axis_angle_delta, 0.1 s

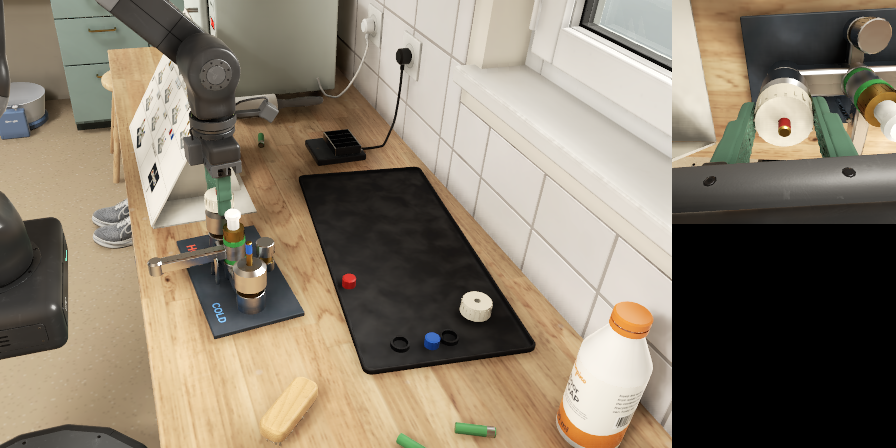R 428 -21 107, 0 0 -100, 12 -99 0, 46. Base. Camera 299 -918 670, 29 78 -56, 95 -32 4

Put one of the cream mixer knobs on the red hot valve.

position: 0.0 0.0 0.0; rotation: 0.91 -0.40 0.07 0.1; gripper: 5.8
base: 0.0 0.0 0.0
